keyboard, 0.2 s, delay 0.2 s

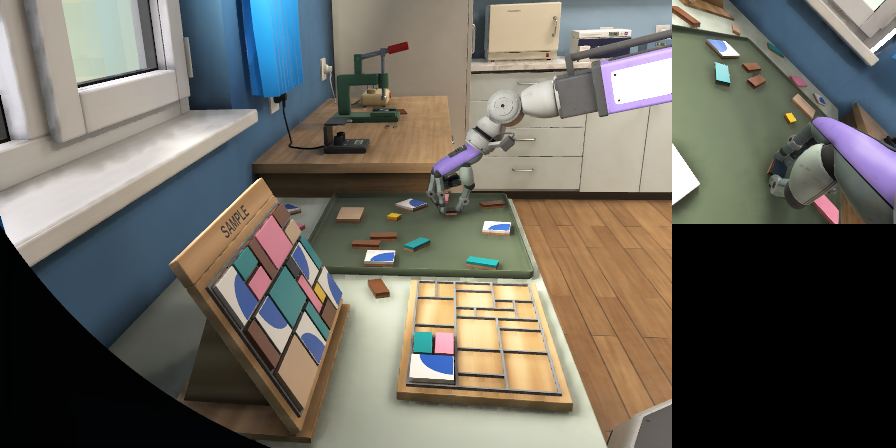R 225 401 1214, 0 100 0, -100 0 3, 19, tips 15 30 122, 24 63 123, 6 64 123, -8 29 70, -16 30 60. Base. Camera 1205, -1 33 94, 100 4 0

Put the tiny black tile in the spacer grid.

> r11 x15 ring 0 0 -2 little 0 1 -1
